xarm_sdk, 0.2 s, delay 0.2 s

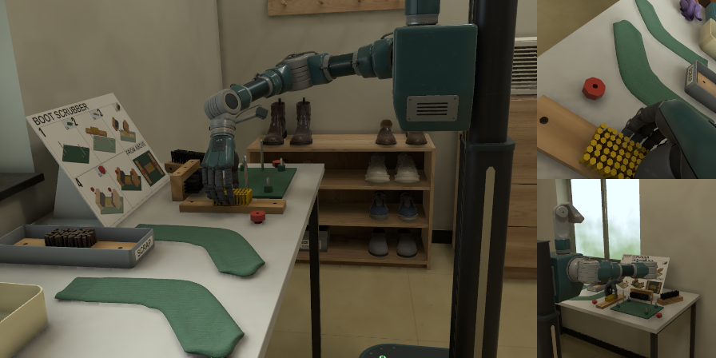R 487 88 802, -11 -8 -99, -3 100 -8, 51, tips 15 14 125, 21 81 126, 4 79 126, -13 80 121, -27 82 109. Base. Camera 122 1235 1176, 22 -94 -27, -97 -22 -5
arm.set_servo_cartesian([486.6, 87.9, 802.1, -175.6, -6.3, -178.7])
arm.set_gripper_position(454)
arm.move_thumb(14.7, 13.8, 124.6)
arm.move_index(21.1, 80.7, 125.6)
arm.move_middle(4.0, 79.5, 125.8)
arm.move_ring(-12.8, 80.4, 121.4)
arm.move_little(-27.5, 81.7, 109.2)
base.move(0.0, 0.0, 0.0)

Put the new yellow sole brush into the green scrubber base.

arm.set_servo_cartesian([486.5, 88.2, 798.0, -175.7, -6.1, -178.6])
arm.set_gripper_position(362)
arm.move_thumb(14.8, 17.3, 124.6)
arm.move_index(21.1, 71.5, 125.6)
arm.move_middle(4.0, 77.3, 124.9)
arm.move_ring(-12.8, 72.4, 121.5)
arm.move_little(-27.4, 73.4, 109.3)
